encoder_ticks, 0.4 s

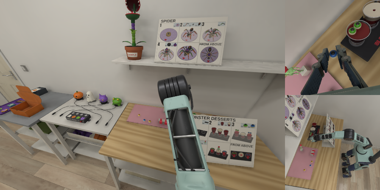R joints -17 46 -30 93 -24 11 -112, 717 -149 128, 54 -41 -74, -68 -73 -9, 23. Torso joints 357. Base. Head 5 31. Camera 10 143 697, 85 7 -52, 9 -100 0
1855,2567,1712,3109,1780,2174,778,23,357,0,0,2048,2104,2402

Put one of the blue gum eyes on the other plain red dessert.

1930,2596,1687,3055,1800,2222,827,19,357,0,0,2048,2104,2400
